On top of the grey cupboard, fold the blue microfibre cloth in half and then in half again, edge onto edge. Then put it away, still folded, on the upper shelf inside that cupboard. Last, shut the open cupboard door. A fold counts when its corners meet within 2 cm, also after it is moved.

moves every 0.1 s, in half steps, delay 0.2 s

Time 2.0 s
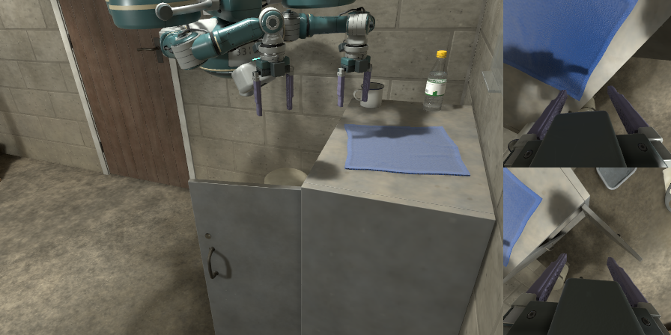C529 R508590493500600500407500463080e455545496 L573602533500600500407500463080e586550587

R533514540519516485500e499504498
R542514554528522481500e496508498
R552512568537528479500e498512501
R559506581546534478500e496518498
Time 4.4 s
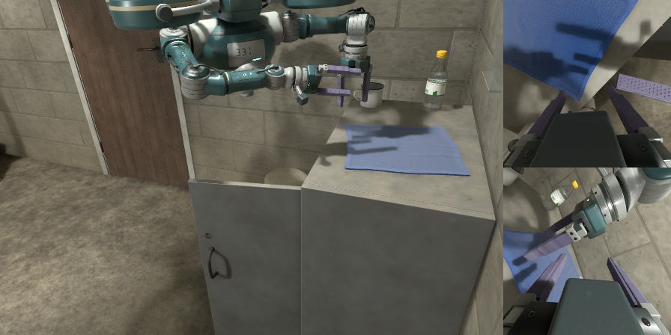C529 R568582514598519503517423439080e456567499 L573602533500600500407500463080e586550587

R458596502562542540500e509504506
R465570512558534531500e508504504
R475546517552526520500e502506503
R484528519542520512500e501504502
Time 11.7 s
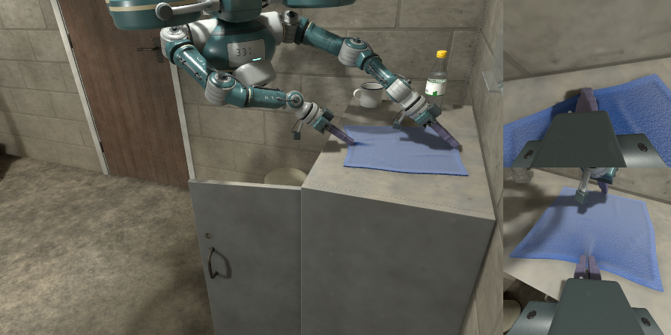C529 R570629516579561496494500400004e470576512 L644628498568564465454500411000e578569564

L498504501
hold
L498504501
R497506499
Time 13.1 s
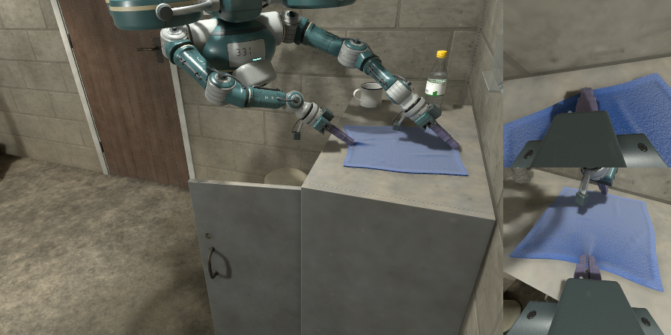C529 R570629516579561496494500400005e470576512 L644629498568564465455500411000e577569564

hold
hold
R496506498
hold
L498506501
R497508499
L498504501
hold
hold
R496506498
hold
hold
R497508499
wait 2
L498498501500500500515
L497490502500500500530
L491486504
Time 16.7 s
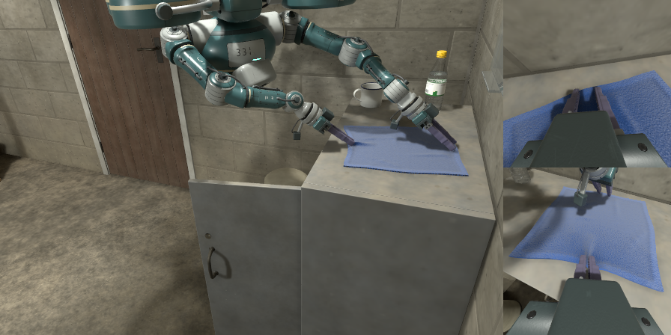C529 R570629516579561496494500400005e470577513 L642628499568565465455500411030e578569566

L498506501
hold
hold
L498506501500500500490
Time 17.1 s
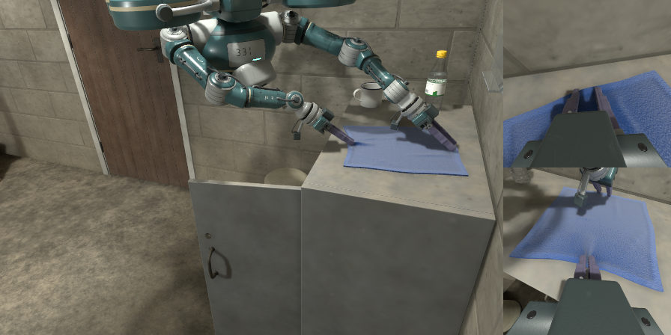C529 R570629516579561496494500400004e470577513 L642629499568564465454500411030e578569566

L498506501500500500490
L498506501501500502490
L499506503501500502490
L499506503501500502490
L498506504500500500491
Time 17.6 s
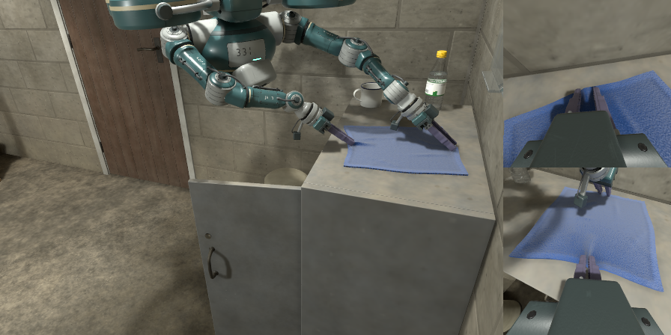C529 R570629516579561496494500400004e470577513 L642629499568564465454500411020e578569566

L497506502500500500495
hold
hold
hold
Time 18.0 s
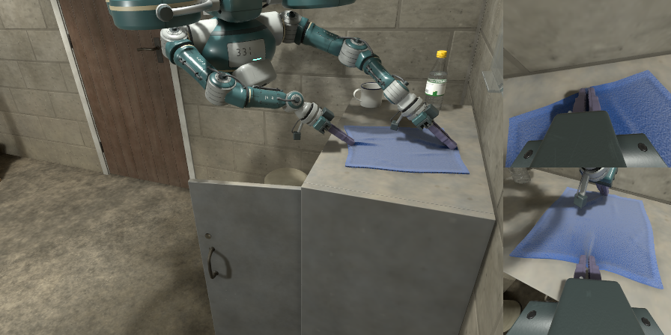C529 R571629516579561496494500400004e470577513 L642629499568564465454500411005e578569566

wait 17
L498508504
hold
hold
L498506504
hold
hold
L498508501501498502500
hold
L497506502
hold
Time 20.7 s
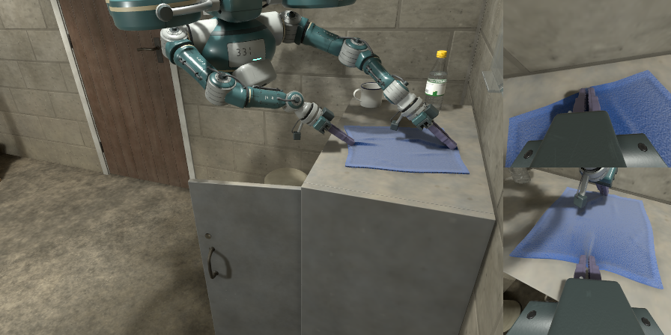C529 R571629516579561496494500400004e470577513 L642629499568564465454500411005e578569566

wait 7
L498508504
hold
hold
L498506504
hold
L498506504501500502500
hold
hold
R495492496 L498492504
R495474493499500506500 L496474505
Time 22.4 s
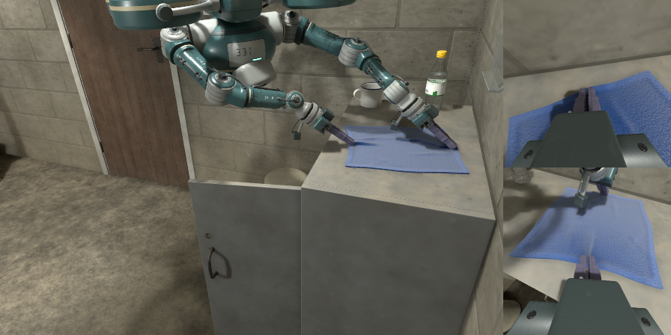C529 R571629516579561496494500400004e470577513 L642629499568564465455500411005e578569566

R498444487497500507500 L493444505
R501420480496500508500 L495422503497498502500
R495412465487500506500 L493414507492492506500
R489418449479500505500 L490418514486486507500
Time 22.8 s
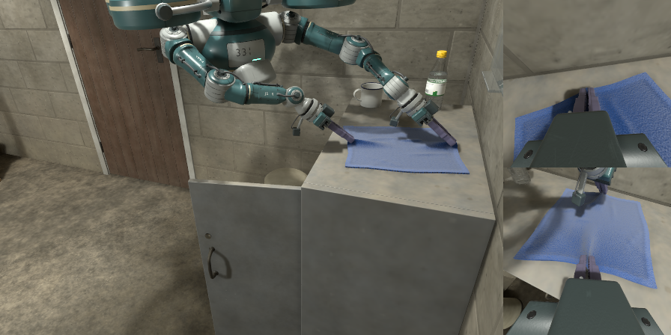C529 R570624515578563495494499400004e470573510 L642624499568565465455500411004e580567568

R486422437473498504500 L487422516481482511500
R485424430471498503500e489442476 L488424518476480511500
R486426427468498503500e485438479 L487426516475478513500
R489434425469496504500e488448486 L484434519475478513500
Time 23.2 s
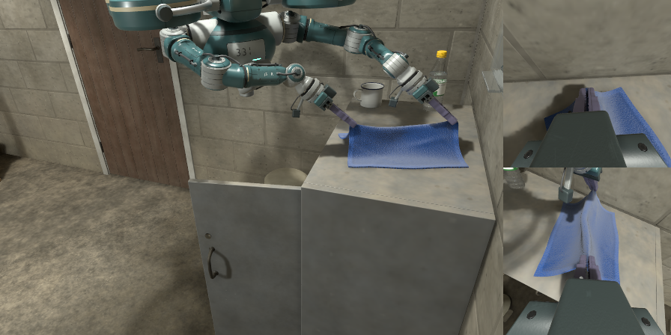C529 R568608506575565488495488401004e469562505 L640608502568565465462490408004e584560576

R491444421469492507500e494454492 L476444519475476510500
R497452415469490512500 L472452519473476507500
R499462411467488513500 L465462519472474505500
R501466414469486512500 L462466519472474505500
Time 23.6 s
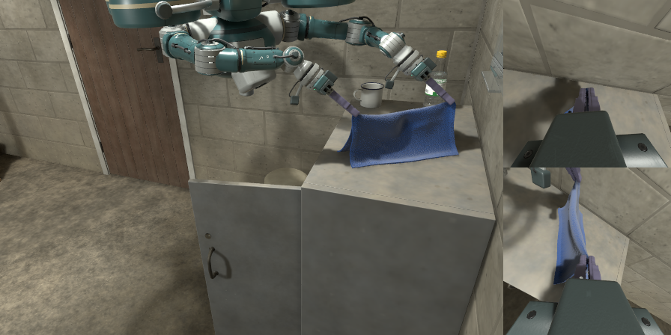C529 R566594491574563477498467406004e467551502 L636594505568564464477472407004e585555582

R503476420467488508500 L463476516475474503500
R506484428465492502500 L465486512477476502500
R508494438464496493500 L467494508479478498500
R508500445463498489500 L466500507481482496500
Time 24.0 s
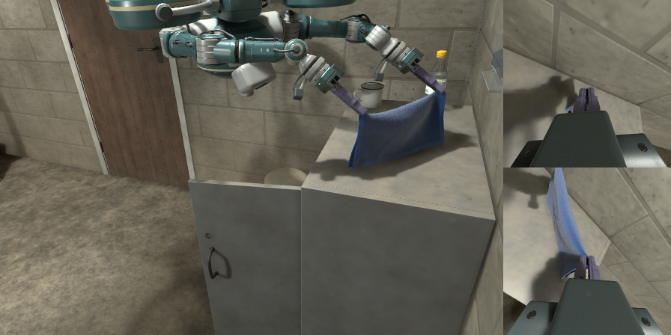C529 R566588475571563470509449415004e469547503 L629587509572559465494454411004e586555586

R510502452463498485500 L465504505481482496500
R511502456463498485500 L467504506481482496500
R509506460466498489500 L466508507481482496500e498508487
R505512465471498493500 L464514511479482498500
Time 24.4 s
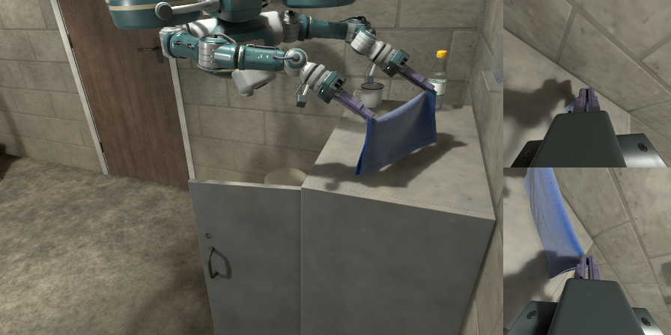C529 R568587464576550457507429430004e469550503 L622587510578553467504442418004e586557585

R494528480483498504500 L458526520476482500500
R483540493496498515500 L449542528476484504500
R470542506504496519500 L436544537482486513500
R460538513506496515500e469484476 L428540540490490521500
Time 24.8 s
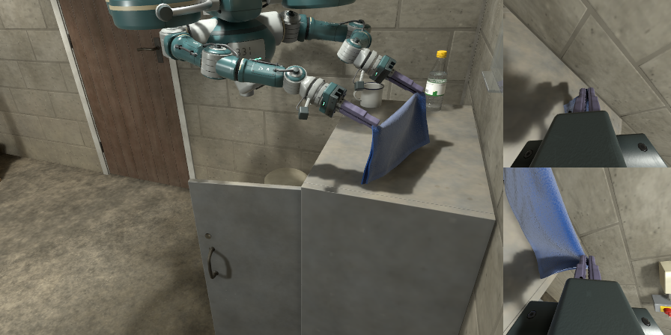C529 R569590457578538451505417444004e470556505 L615589513583547469512431429004e585559583

R454538517506496513500e458490471 L426538541499494530500
R450540520505496511500 L428542540508496533500
R453542520505496511500 L435544533515500536500
R453546520505496511500 L439548528518504536500
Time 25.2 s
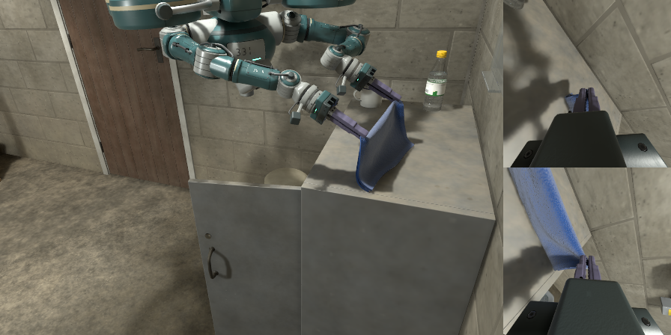C529 R562598459575547454515420443004e465555501 L602597520579554471526428436004e585562584

R455548519506496513500 L443548527519506535500
R453550520506494513500 L443550527519506535500
R452556521506494515500 L441556527520508532500
R447566522507496517500 L438564526519510531500
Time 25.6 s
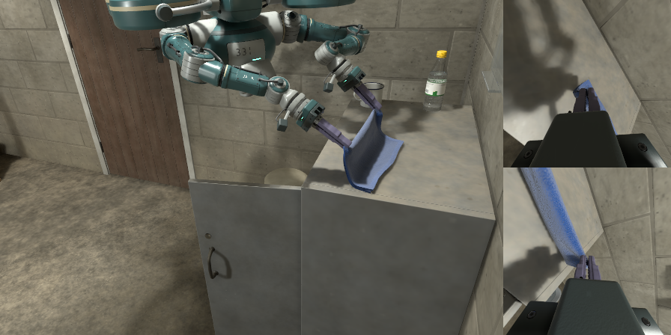C529 R553606463572554458523423440004e457556497 L590606526564573476540442429004e585562585

R445572523506496520500 L434572528519512528500
R444574521506496520500 L436572527518514526500e497512499
R455562519505496518500 L447562522515512521500
R466546514505498514500 L463542516510508515500
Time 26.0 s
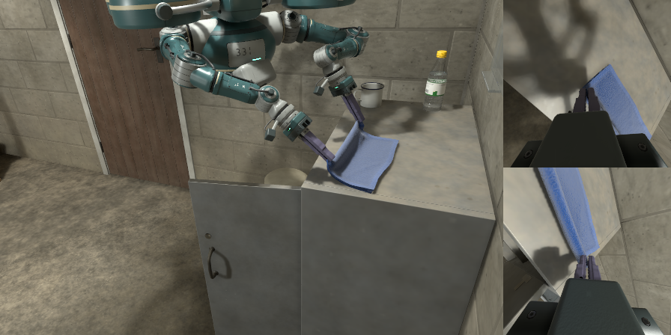C529 R543618467567563462532429438004e452558495 L578618531546587483545460420004e584564585

R483522507 L481522508506504508500
R492508503
hold
hold
